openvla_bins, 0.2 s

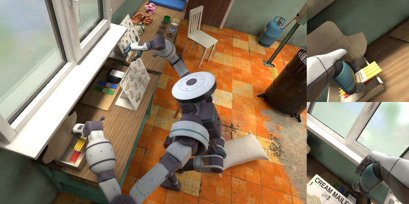R -176 -327 1452, -54 50 68, -84 -41 -36, 31, tips 22 32 153, 30 84 155, 6 84 155. L -464 230 1306, -12 62 78, 93 34 -12, 43, tips 22 -23 153, 30 -86 155, 6 -86 155. Base. Camera 1328, 13 -63 -77

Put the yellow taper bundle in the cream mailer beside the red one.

128 128 128 128 128 128 66 128 128 128 128 128 128 128 128 128 109 149 117 129 123 121 59 128 128 128 128 128 128 128 128 128 128 128 128
